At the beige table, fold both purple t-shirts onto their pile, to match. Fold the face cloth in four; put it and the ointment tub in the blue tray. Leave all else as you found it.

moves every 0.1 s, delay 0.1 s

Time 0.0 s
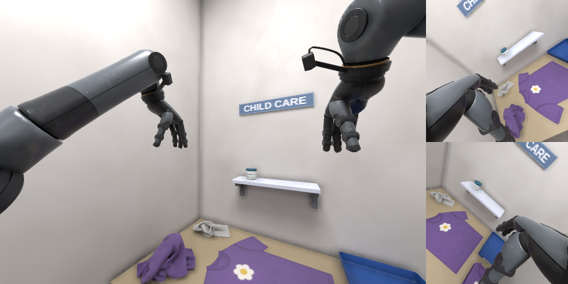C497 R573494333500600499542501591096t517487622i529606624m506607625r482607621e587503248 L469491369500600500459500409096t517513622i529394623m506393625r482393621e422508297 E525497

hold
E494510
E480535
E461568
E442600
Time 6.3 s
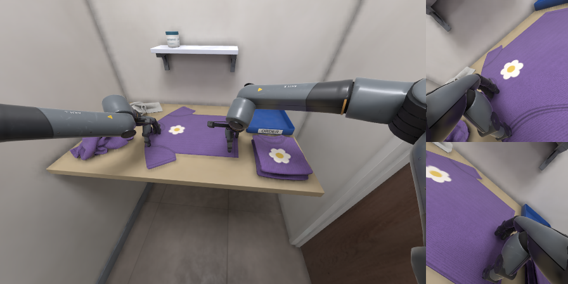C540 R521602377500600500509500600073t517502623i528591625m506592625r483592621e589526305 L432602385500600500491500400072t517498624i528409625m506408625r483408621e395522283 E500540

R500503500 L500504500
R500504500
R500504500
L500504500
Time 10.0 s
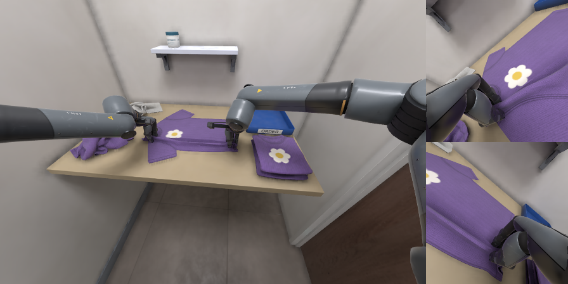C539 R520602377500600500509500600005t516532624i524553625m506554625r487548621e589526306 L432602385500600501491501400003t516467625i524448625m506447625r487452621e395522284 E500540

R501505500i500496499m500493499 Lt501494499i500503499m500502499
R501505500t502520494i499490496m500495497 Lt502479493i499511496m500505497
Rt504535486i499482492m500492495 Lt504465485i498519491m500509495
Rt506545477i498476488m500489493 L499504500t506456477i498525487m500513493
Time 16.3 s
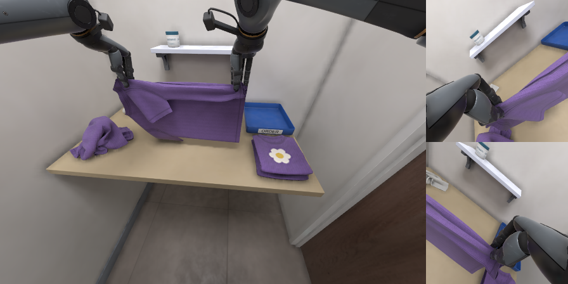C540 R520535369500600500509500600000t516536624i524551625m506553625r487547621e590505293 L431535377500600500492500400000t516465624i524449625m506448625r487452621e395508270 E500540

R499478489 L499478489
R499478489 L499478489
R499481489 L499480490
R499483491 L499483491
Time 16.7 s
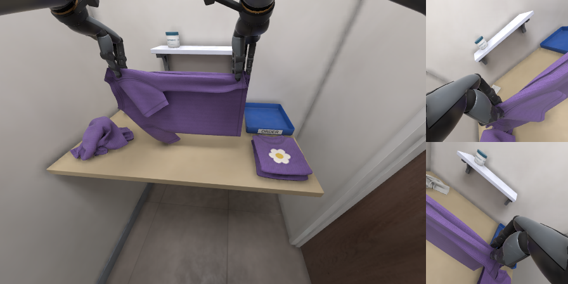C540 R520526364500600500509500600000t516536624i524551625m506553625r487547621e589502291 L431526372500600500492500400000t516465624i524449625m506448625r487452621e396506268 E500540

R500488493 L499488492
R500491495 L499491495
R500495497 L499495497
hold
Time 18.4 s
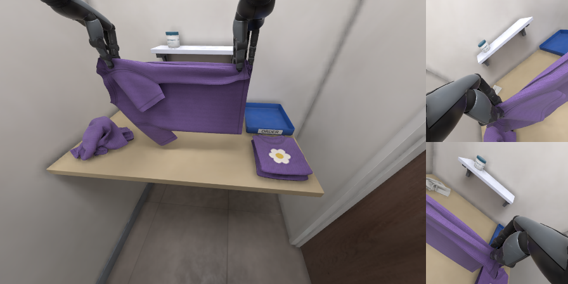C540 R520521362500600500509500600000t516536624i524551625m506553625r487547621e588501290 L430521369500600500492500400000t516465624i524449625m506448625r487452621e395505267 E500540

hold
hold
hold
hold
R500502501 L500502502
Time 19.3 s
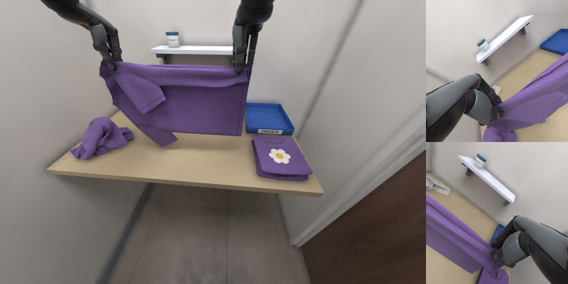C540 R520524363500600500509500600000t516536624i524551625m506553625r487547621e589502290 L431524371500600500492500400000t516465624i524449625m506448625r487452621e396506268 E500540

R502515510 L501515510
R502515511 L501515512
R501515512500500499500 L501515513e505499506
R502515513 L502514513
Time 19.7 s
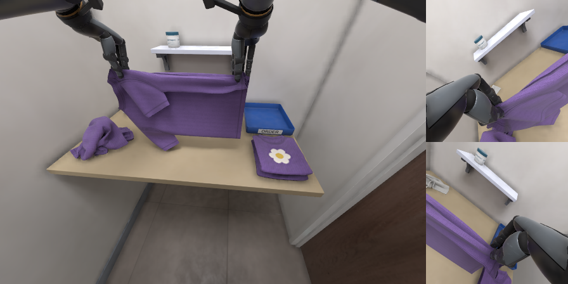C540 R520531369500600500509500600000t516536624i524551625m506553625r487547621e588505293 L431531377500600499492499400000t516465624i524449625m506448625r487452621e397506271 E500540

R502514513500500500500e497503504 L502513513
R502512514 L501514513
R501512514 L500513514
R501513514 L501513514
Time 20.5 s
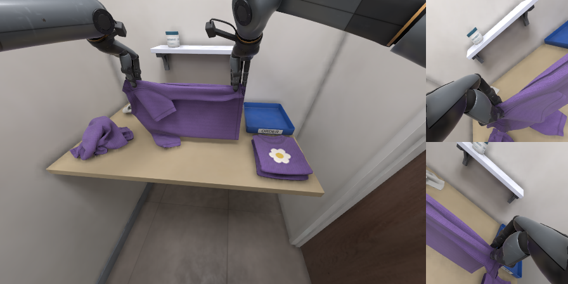C540 R521542380501600499509501600000t516536624i524551625m506553625r487547621e586508297 L432542388500600499492499400000t516465624i524449625m506448625r487452621e401507279 E500540

R502513515 L501513514
R502513515 L502513514
R502512515 L501513515
R501513514 L501513514
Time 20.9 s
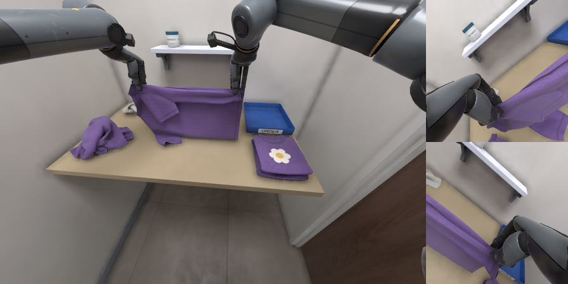C540 R522548387501600500509500600000t516536624i524551625m506553625r487547621e584511301 L433548395500600499492499400000t516465624i524449625m506448625r487452621e404509284 E500540

R501513514 L501513514e508502510
R502513514 L501512514
R502513513 L502513514
R502513514 L502514514
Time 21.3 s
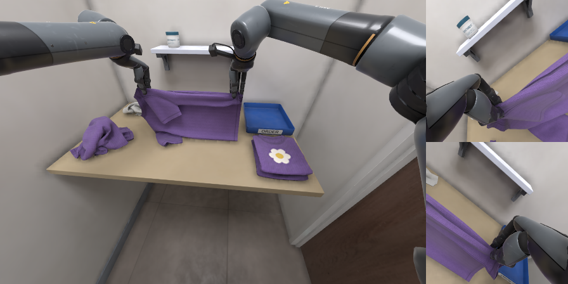C540 R523554394501600500509500600000t516536624i524551625m506553625r487547621e581515304 L433554402500600500492500400000t516465624i524449625m506448625r487452621e408512290 E500540

R501514514 L501514514
R501513514 L501513514
R502513514 L501513513
R502514514 L502513513
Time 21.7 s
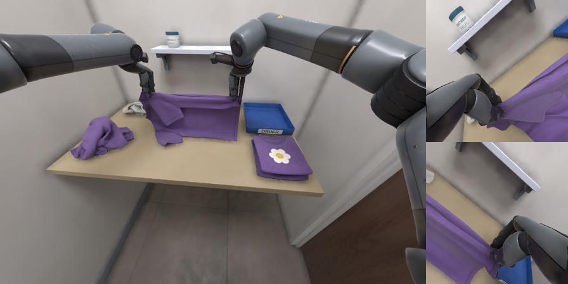C540 R523560400501600499509501600000t516536624i524551625m506553625r487547621e578519307 L434560408500600499492499400000t516465624i524449625m506448625r487452621e412515296 E500540

R501513514 L501513514
R501514514 L501514514
R501513513 L501513514
R502512512 L501512513
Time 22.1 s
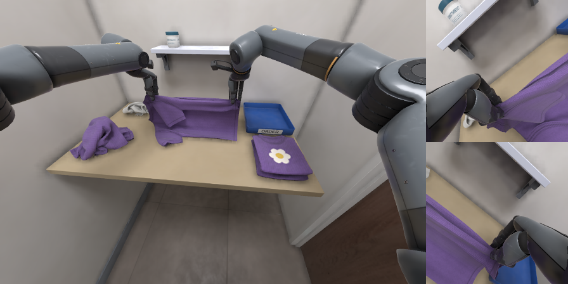C540 R524566406501600499509500600000t516536624i524551625m506553625r487547621e574523310 L434566414500600499492499400000t516465624i524449625m506448625r487452621e416520301 E500540

R502510510 L501510511
R501507508 L501508508
R500505505 L500505505
R500503502 L500502502
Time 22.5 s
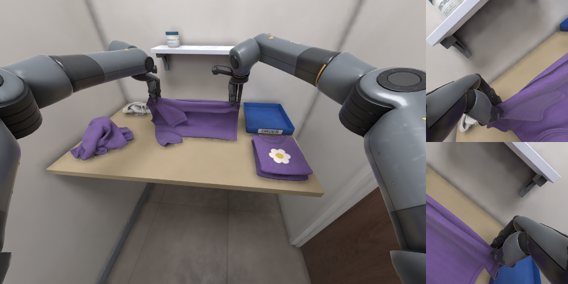C540 R524570410501600500509500600000t516536624i524551625m506553625r487547621e572526312 L435570418500600500492500400000t516465624i524449625m506448625r487452621e420524304 E500540

hold
hold
hold
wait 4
R500500498501500500500 L499500497501500500500
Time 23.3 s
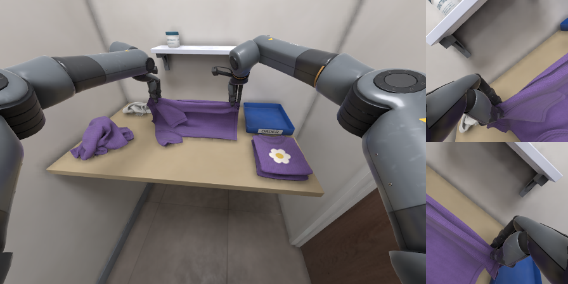C540 R524570410501600500509500600000t516536624i524551625m506553625r487547621e572526312 L435570418500600500492500400000t516465624i524449625m506448625r487452621e420524304 E500540

R500501495502500500500 L499500495503500500500e491492492
R500501491504500500500 L498501492505501500500e486489487
R499501488506500500500 L499502488506501500500
R499503486507500500500 L499503485507500499500
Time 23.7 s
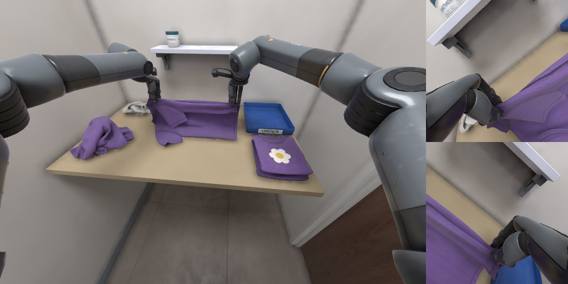C540 R524570408501600503509497600000t516536624i524551625m506553625r487547621e575525310 L434570416500600504491504400000t516465624i524449625m506448625r487452621e416521301 E500540

R499504485508500499500 L498505484507500499500
R499505484508500499500 L498506484508500499500
R498506484508500500500e513489490 L498506484508500499500
R499507485507500500500 L498507484507501499500
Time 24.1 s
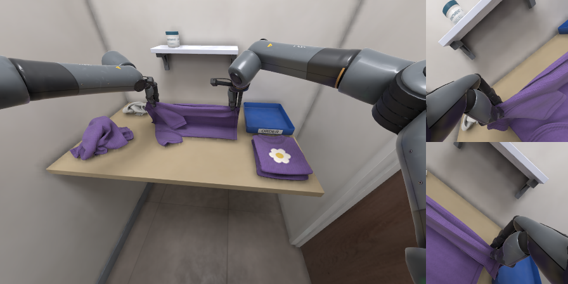C540 R523573402501599516509484598000t516536624i524551625m506553625r487547621e584520305 L434572409501599517492517402000t516465624i524448625m506448625r487452621e405516290 E500540

R499507485507500499500 L498508485507501499500
R499509485507500499500 L498510486507500499500
R499509486507500499500 L499510486507500499500
R499510487507500499500 L499510486507500498500
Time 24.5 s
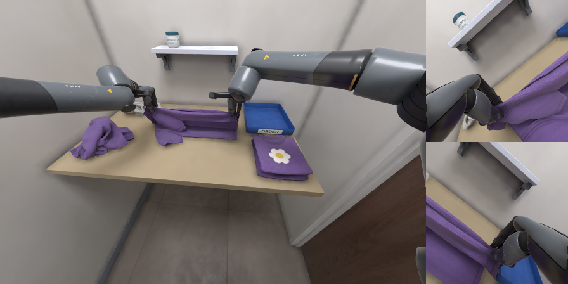C540 R523575396502597526509474596000t516536624i524552625m506553625r487547621e587518303 L433575404501597526491526404000t516464624i524448625m506447625r487452621e399517285 E500540

R499510487507500499500m500485492 L499510487507500498500
R499511487506500499500 L498511488507500499500
R499511489506500499500 L498511489507501500500
R499512489506500500500 L498512490506501499500
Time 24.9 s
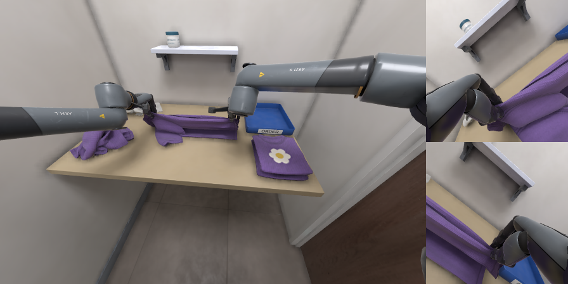C540 R522580391503593537508463592000t516537624i524552625m506554626r487547621e589517301 L433580398503593537492537408000t516464624i524448625m506447625r487452621e390526278 E500540

R499512489506500500500 L499513490506500499500
R499513490506500499500 L499513490506500499500
R500514490506500499500 L499513490506500499500
R499514490505500499500 L498513491505500499500
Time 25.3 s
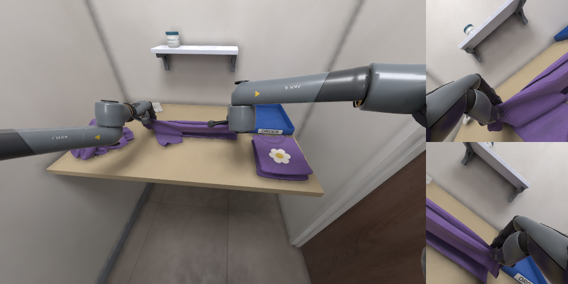C540 R522586386503589546508454589000t516537624i524552625m506554626r487547621e590518302 L432586394504589545492546411000t516464624i524448625m506447625r487452621e385533274 E500540

R500513491504500499500 L499513491505500500500
R500513492503500500500 L499513492504500500500
R499513491503500500500 L499513492503500499500
R499512492503500499500 L499512492503501499500
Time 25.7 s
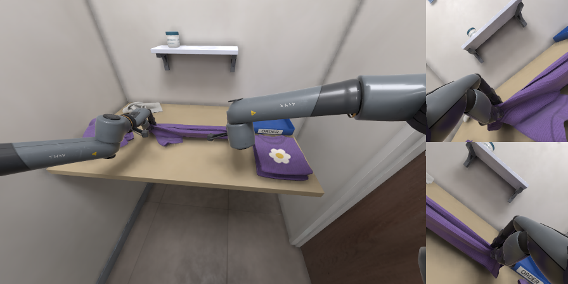C540 R522590383504586550508450586000t516537624i524552625m506554626r487547621e590520303 L432591391504586551492551414000t516464624i524448625m506447626r487452621e384536272 E500540

R500510494503500499500 L499511493
R500508495 L499508495502500500500
R500506497501500500500 L500505497
L500503499
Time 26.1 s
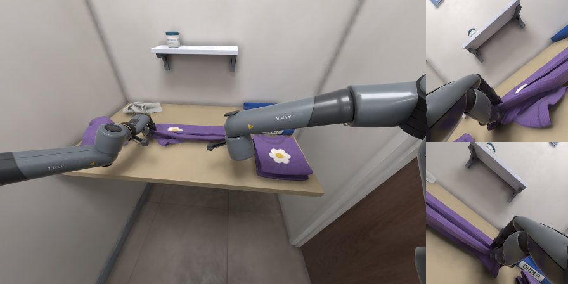C540 R521595381504584554507446584000t516537623i524552625m506554626r487547621e589522304 L432595388504584554492554416000t516464624i524448625m506447626r487452621e382540270 E500540

R500501499
hold
hold
R501501499 L500501499
R501503499 L500503498e501498501
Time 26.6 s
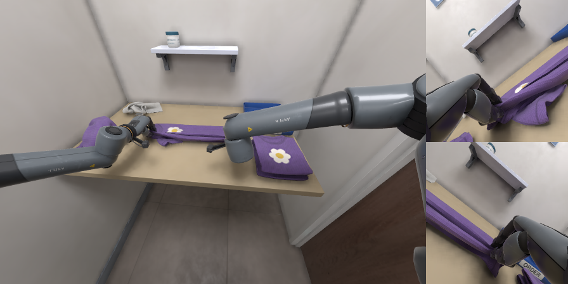C540 R521596380504584554507446584000t516537623i524552625m506554626r487547621e589523304 L432596388504584554492554416000t516464624i524448625m506447626r487452621e382540270 E500540

R500505497 L499505497
R500506496 L499505496
R500506494 L499506494
R500505493501501500500 L499505493
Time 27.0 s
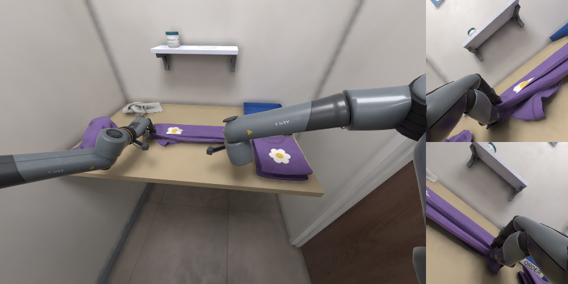C540 R521598379504584554507446584000t516537623i524552625m506554626r487547621e589524305 L432598386505584554493554416000t516464624i524448625m506447626r487452621e382540270 E500540

R500504492e497498501 L499504492
R500503491 L499502492
R499501491 L499501491
R500501490 L499501490
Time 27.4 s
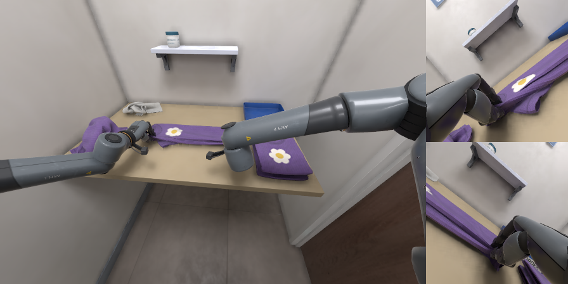C540 R521600375505584555508445583000t516537623i524552625m506554626r487547621e588523305 L432600383504584554492554416000t516464624i524448625m506447626r487452621e381540267 E500540

R499501490 L499500490
R500500491 L499500491
R499500493 L499500493
R500500496 L500500495
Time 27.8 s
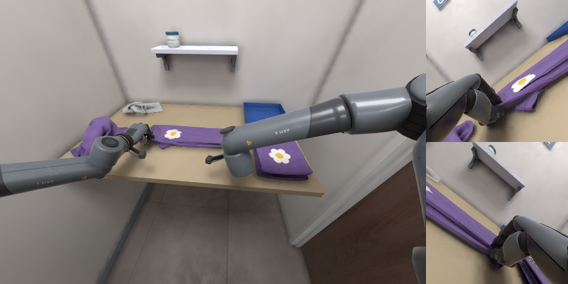C540 R521600371505584555508445583000t516537623i524552625m506554626r487547621e588523305 L431600379504584554492554416000t516464624i524448625m506447626r487452621e380539264 E500540

R500500498
hold
L499500500
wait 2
R500500498 L500499499
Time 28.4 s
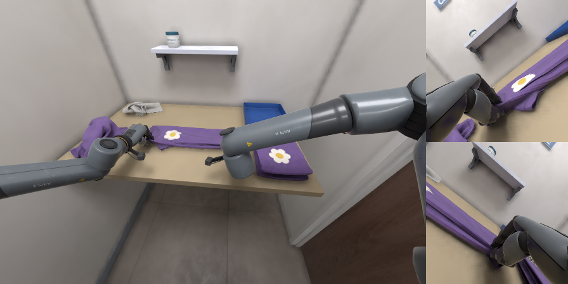C540 R521600370505584555508445583000t516537623i524552625m506554626r487547621e588523305 L431600378504584554492554416000t516464624i524448625m506447626r487452621e380539264 E500540

R500499497 L499498497
R500498495 L499498495500500499500
R500497494 L499498494
R499498492499499499500 L500498493
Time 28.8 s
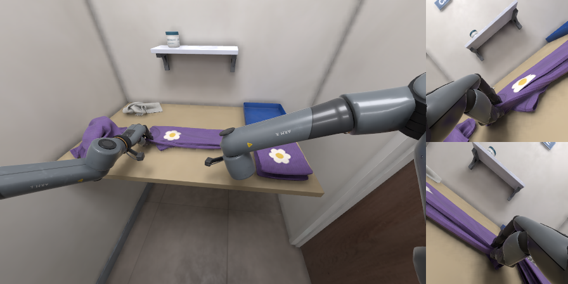C540 R521599369505584555508445583000t516537623i524552625m506554626r487547621e588522304 L431599377505584554493554416000t516464624i524448625m506447626r487452621e379539262 E500540

R499499492 L499498492
R499499491 L498499491
R500500491 L499500491
R500501492 L499501492
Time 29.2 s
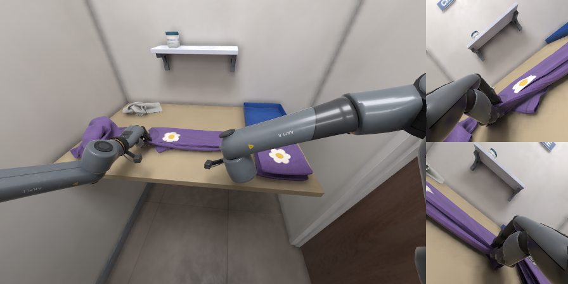C540 R520599365505584554507446584000t516537623i524552625m506554626r487547621e589521304 L431599373505584554493554416000t516464624i524448625m506447626r487452621e379538259 E500540

R500502493 L499501493
R499501495 L500501495
R500501496 L500501497
L499501498
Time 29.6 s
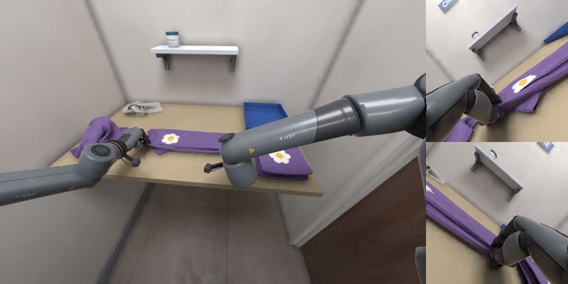C540 R520599363505584554507446584000t516537623i524552625m506554626r487547621e589521304 L430599371505584554493554416000t516464624i524448625m506447626r487452621e378537257 E500540

hold
hold
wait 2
R500499499t506536482i498478489m500488493r500503500 L500499500t506464482i498523489m500511494r500498500
R500498499499500500500t503516493i500496497m500501497r499508500 L500498499t502484493i500502498m500497497r499492500
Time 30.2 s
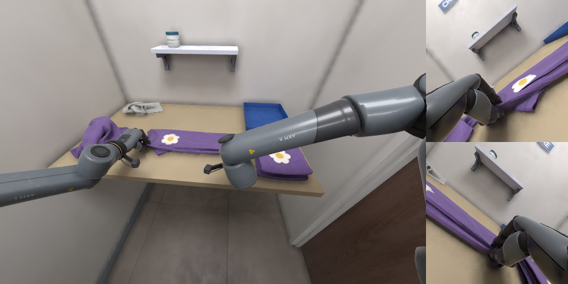C540 R520599362505584554507446584000t516537624i524552625m506554626r487548621e589521304 L430599370505584554493554416000t516464624i524448625m506447626r487451621e378537257 E500540

R500498499t501490500i502516500m500513500r498524501 L500498499499500500500t501509499i502484499m500484499r498474502
R500498499499500501500t501480500i502522499m500516499r498525500 L500498499t500519500i502478499m500480500r497472501
R500497499499500501500t500476501i502521499m500517499 L500498499498500501500t500524501i502478498m500482500r498482499
R500497499499500500500t500486500i501512499m500512499r499508499 L501498498t500514501i501489500m500491500r499495498
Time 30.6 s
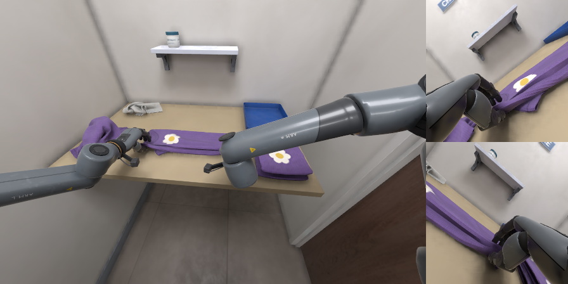C540 R520599362504585552507447585034t517521624i526573625m506570624r485573621e589521303 L430599370505585552493553415035t517479623i526427624m506427625r485424622e378537256 E500540

R500498498498500500500t500496500i500503500m500506500 L501497498t500504500i500497500
R500498499 L500497499499500500500
R500498499499500500500t500501500 L500498499498500500500i500501500
R500498499499501500500 L500499499
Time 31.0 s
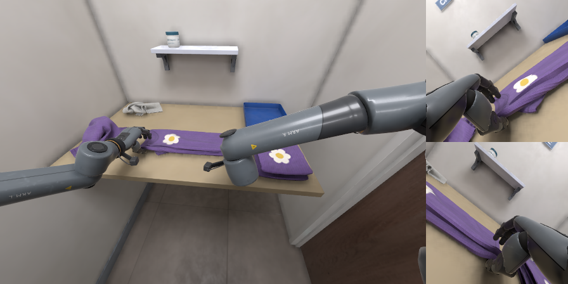C540 R520598361504586551507449586043t517517623i526576625m506576624r485576621e590520302 L430598369505586551493551414042t517483623i526424625m506424625r485424621e378536256 E500540

hold
L501499500
hold
hold
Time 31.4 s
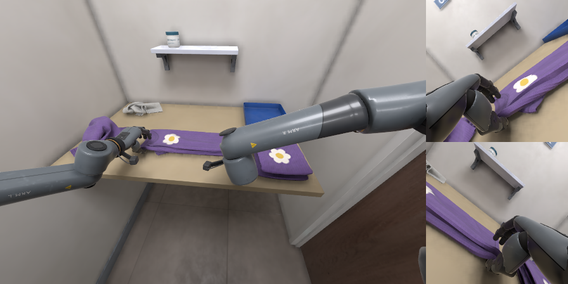C540 R520597361505586550508450586042t517517623i526576625m506576624r485576621e590520302 L430597369505586550493551414042t517483623i526424625m506424625r485424621e379536256 E500540

hold
R500497498498499500500 L499497498498500501500
R499494497497499500500 L499494497496500501500
R499490495495500501500 L500490495495500501500
R499487494493500501500 L500487494494500501500
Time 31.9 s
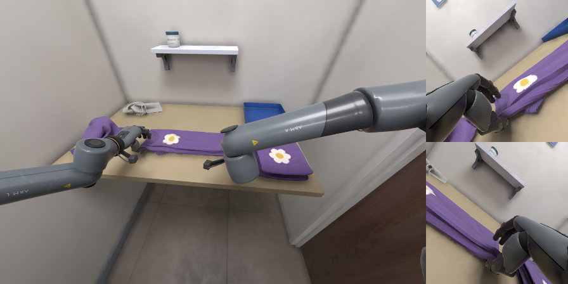C540 R520596360504588547507452588042t517517623i526576625m506576624r485576621e591518301 L430596368504588547492547412042t517483623i526424625m506424625r485424621e379534254 E500540

R500484494492500501500 L499484493492500501500
R500483493491500501500 L499481493490500501500
R500481493490500501500 L500480494490500501500
R499480494490500501500 L499481494490500501500
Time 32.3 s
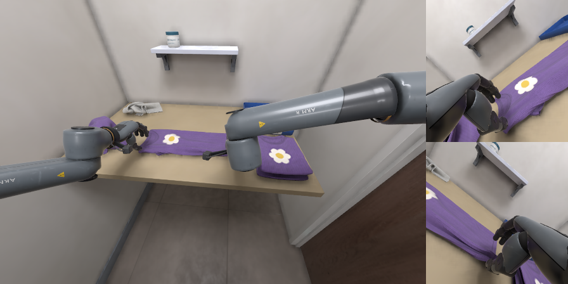C540 R519589357503593536508464593042t517517623i526576625m506576624r485576621e595514296 L430589365503593536492536407042t517483623i526424625m506424625r485424621e379531251 E500540

R499480495490500501500 L499482494490500502500
R499481495490499501500 L500481495490500502500
R500480496490499501500 L500480495490500501500
R500479496490500501500 L500480495490500501500
